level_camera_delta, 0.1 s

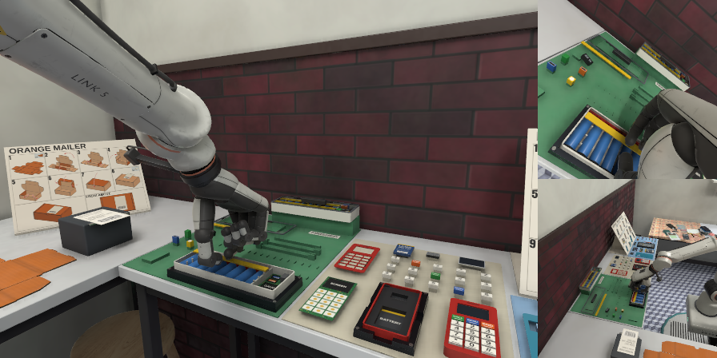R -91 276 585, -4 100 -6, 53 7 85, 3, tips 24 49 155, 25 85 157, 9 61 105, -14 57 93, -30 55 84. Base. Camera 309, -1 20 98, 100 3 0

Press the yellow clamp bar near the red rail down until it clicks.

R498504497499500501501t500501500i500500500m500500501r500500500l500500500
